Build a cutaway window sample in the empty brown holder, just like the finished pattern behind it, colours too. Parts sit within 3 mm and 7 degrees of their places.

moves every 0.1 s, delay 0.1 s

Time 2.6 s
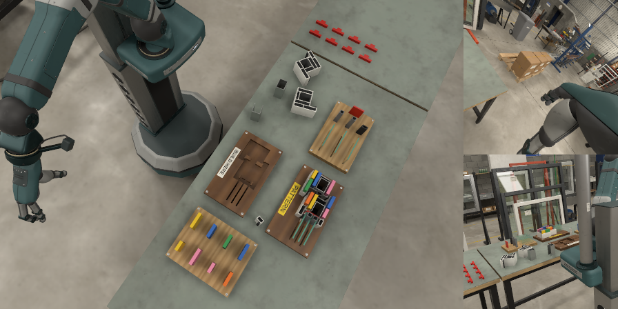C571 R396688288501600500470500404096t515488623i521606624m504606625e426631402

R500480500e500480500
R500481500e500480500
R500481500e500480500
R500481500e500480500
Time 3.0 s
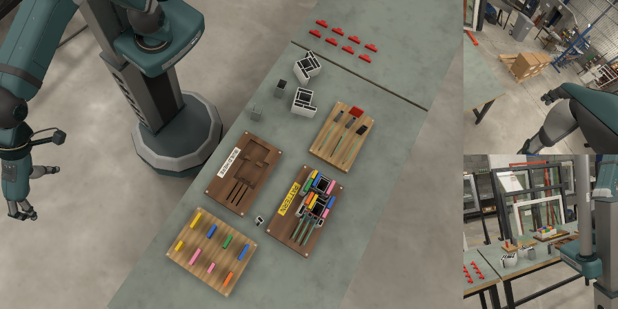C571 R396678288501600500470500404096t515488623i521606624m504606625e426620402

R500479500e500480500
R500480500e500480500
R500479500e500480500
R500480500e500480500
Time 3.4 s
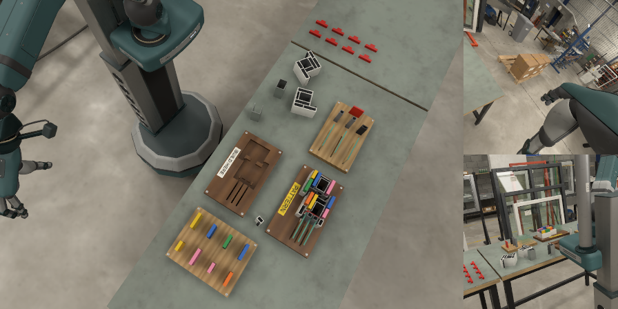C571 R396669288501600500470500404096t515488623i521606624m504606625e426611401

R500480500e500480500
R500480500e500480500
R500481500e500480500
R500480500e500480500
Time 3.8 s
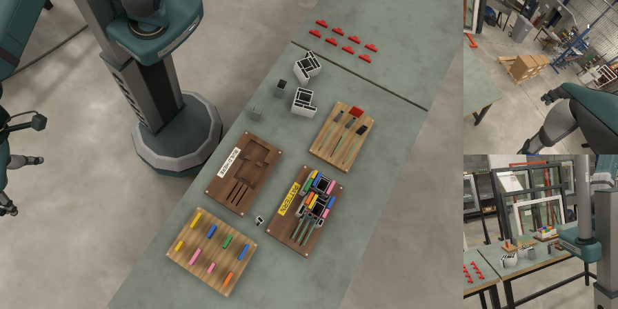C571 R396662288501600500470500404096t515488623i521606624m504606625e426604401

R500480501e500480500
R500480501e500480501
R500480500e500480500
R500480500e500480500
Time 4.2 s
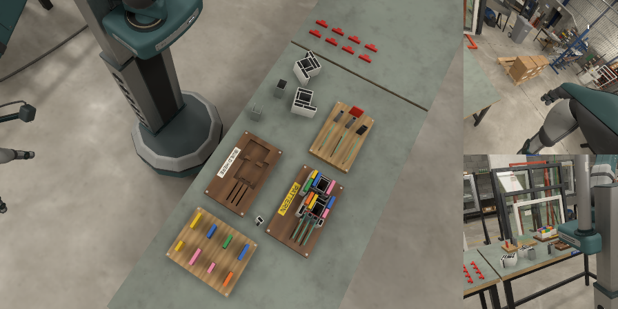C571 R396653288501600500470500404096t515488623i521606624m504606625e426595402

R500480500e500480500
R500480500e500480500
R500481500e500480500
R500483500e500480500
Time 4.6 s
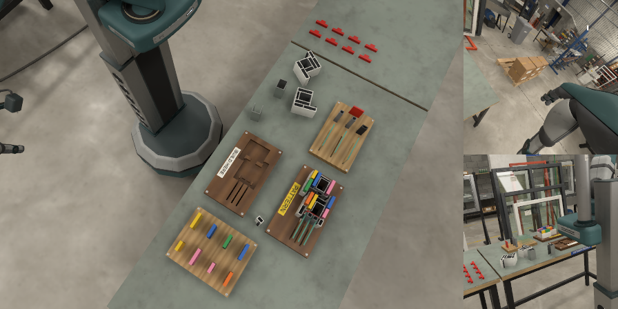C571 R396644288501600500470500404096t515488623i521606624m504606625e426587402

R500486500e500480500
R501489500e500485500
R500492500e500491500
R500495500e500496500
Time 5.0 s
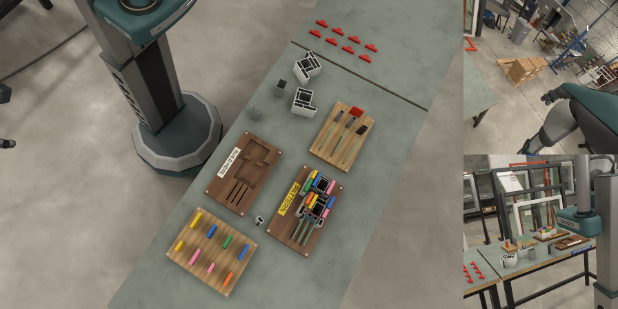C571 R396638288501600500470500404096t515488623i521606624m504606625e426578401

hold
hold
R490518502500502500500
R481537504500504500500
